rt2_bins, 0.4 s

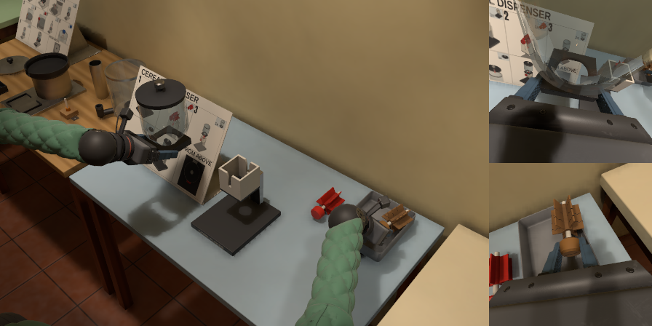R 785 -890 61, 64 -43 -64, -56 -83 0, 32. L 723 -283 256, 79 -35 -51, -41 -91 0, 90. Base. Camera -225 -850 1117, 72 25 -65, 31 -95 -2

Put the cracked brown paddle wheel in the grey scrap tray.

0 127 129 112 128 128 128 208 128 128 128 128 128 128 83 128 128 128
